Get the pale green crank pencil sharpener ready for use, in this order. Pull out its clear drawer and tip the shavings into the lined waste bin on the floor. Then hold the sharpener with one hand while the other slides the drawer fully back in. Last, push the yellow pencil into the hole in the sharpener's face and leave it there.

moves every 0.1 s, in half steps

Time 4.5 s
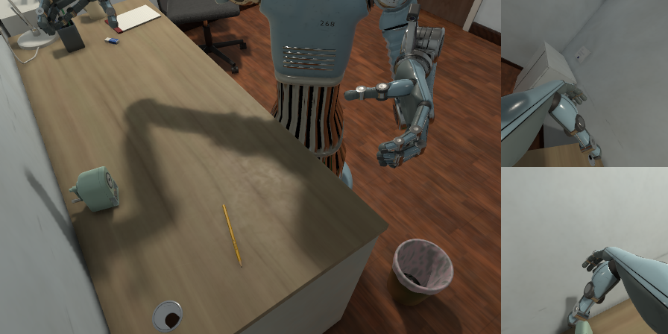C550 R408582418505553415401492489108t516523626i525655627m507655627r489656622l472656603e414602517 L542602357403511478478495597108t516477626i525345627m507345627r489344622l472344603e600664430

hold
Li499500500m500502500
Li497500500m499522502r500512503l500503502
Li494500500m498556491r499548501l502530515
Li493500500m500573472r500579478l507571508
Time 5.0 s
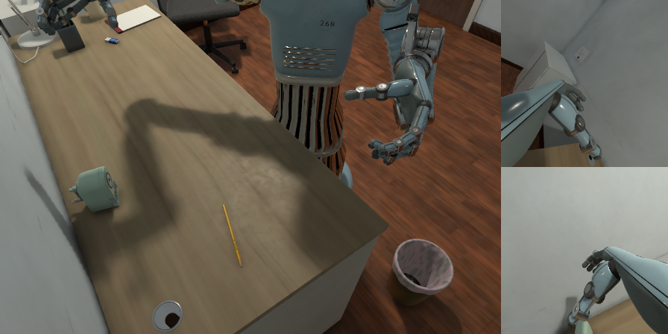C550 R408582418505553415401492489108t516523626i525655627m507655627r489656622l472656603e414602517 L542602357403511478478495597103t516477626i522345627m505371628r488362626l473353609e600664430

Lm502560455r501575450l509587473
Li497500500r502543453l504560449
Lr501514472l502523457
Lm500502494r501502492l501503481
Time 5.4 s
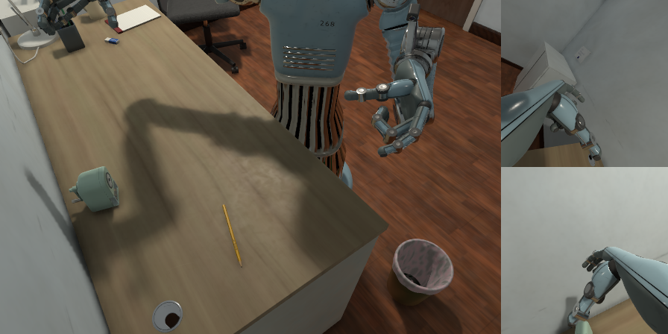C550 R408582418505553415401492489108t516523626i525655627m507655627r489656622l472656603e414602517 L542602357403511478478495597074t516477627i516345627m507430584r490436576l479439571e600664430

Ll502500497
Lr501500498l502500497
Lr500500498l501500497
hold
Rr500488503l500497502 Ll501500497
Rr499453501l502470515
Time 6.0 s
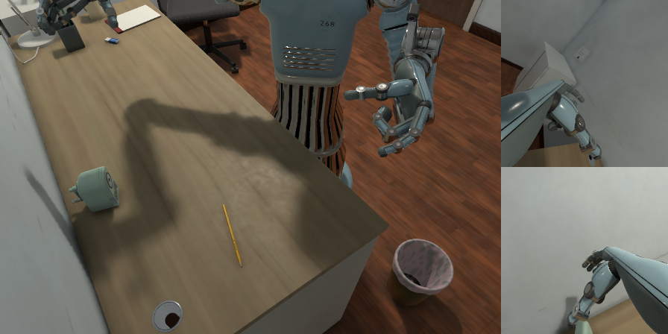C550 R408582418505553415401492489108t516523626i525655627m507655627r489653623l472655604e414602517 L542602357403511478478495597073t516477626i516345627m507431582r491437571l479439565e600664430

Ri501500500r500421478l507429508 Ll501500498
Rr501425450l509413473 Ll501500498
Rr501456452l504440449
Rr501487476l502477457
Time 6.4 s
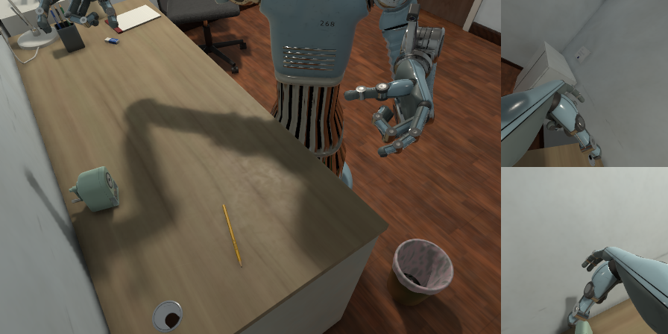C550 R408582418505553415401492489108t516522627i526655627m507655627r489566581l479563586e414602517 L542602357403511478478495597073t516477626i516345627m507431582r490437571l479439563e600664430

Rr501498492l501497481
Rt500499499l502500497
Rt500500499l502500497
Rt500501500i500499500m500499500r500500497l501500495 Lt500499500i500502500
